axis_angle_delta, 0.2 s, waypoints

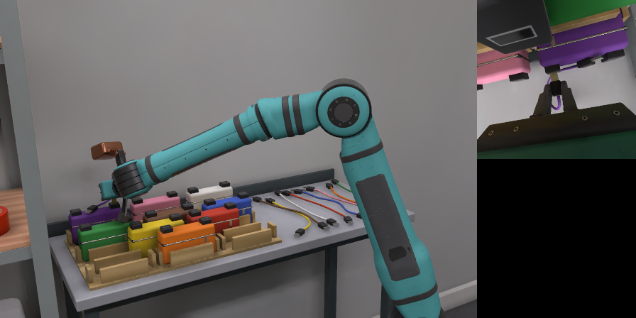R 848 333 138, 85 -28 -44, 31 95 0, 19. Base. Camera -442 1144 645, 67 -69 -27, -72 -69 -3

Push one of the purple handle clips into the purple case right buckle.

position: 0.1 0.0 -1.8; rotation: 0.23 0.97 -0.06 2.8; gripper: 0.0
base: 0.0 0.0 0.0
